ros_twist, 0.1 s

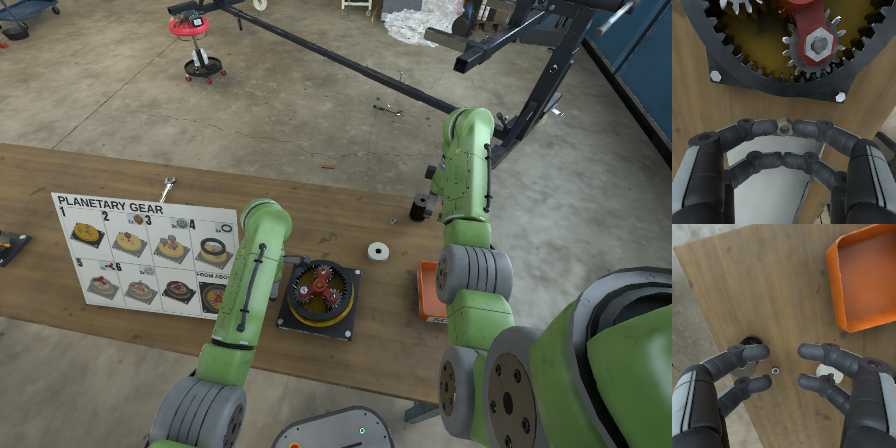R 550 -396 131, 0 0 -100, -82 57 0, 27, tips 19 -21 131, 18 21 131, -18 22 131, -18 -21 130. L 468 67 69, 5 15 -99, -96 27 -1, 13, tips 19 15 130, 18 -14 131, -18 -8 128, -18 6 128. Base. Head -13 53. Camera 106 -18 749, 59 -14 -80, -23 -97 0

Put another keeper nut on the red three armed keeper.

right_twist: {linear: {x: 0.000, y: 0.000, z: 0.000}, angular: {x: 0.00, y: 0.00, z: 0.00}}
right_gripper: {position: 0.027}
right_thumb: {thumb_x: 0.000, thumb_y: 0.000, thumb_z: 0.000}
right_index: {index_x: 0.000, index_y: 0.000, index_z: 0.000}
right_middle: {middle_x: 0.000, middle_y: 0.000, middle_z: 0.000}
right_ring: {ring_x: 0.000, ring_y: 0.000, ring_z: 0.000}
left_twist: {linear: {x: -0.017, y: -0.040, z: 0.088}, angular: {x: 0.00, y: 0.00, z: 0.00}}
left_gripper: {position: 0.000}
left_thumb: {thumb_x: 0.000, thumb_y: 0.000, thumb_z: 0.000}
left_index: {index_x: 0.000, index_y: 0.000, index_z: 0.000}
left_middle: {middle_x: 0.000, middle_y: 0.000, middle_z: 0.000}
left_ring: {ring_x: 0.000, ring_y: 0.000, ring_z: 0.000}
cmd_vel: {linear: {x: 0.000, y: 0.000}, angular: {z: 0.00}}
head: {pan: 0.00, tilt: 0.00}
